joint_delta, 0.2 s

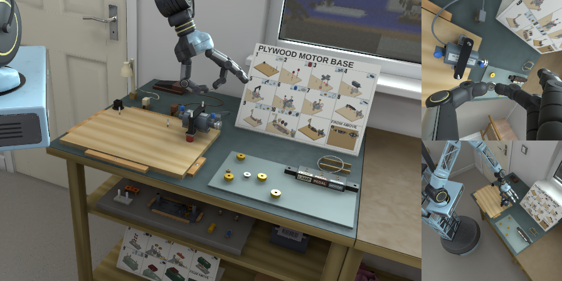R joints -64 41 -33 118 -22 21 79, 620 269 179, 39 -30 -87, 85 -26 47, 12, tips 0 -20 158, 30 100 174, 0 15 160, -30 101 173. Torso joints 600. Base. Camera 206 -774 615, 33 81 -48, 94 -33 8

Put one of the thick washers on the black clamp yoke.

R575494573450601561404488t500503498i500500499m500495497r500500500 B500500500
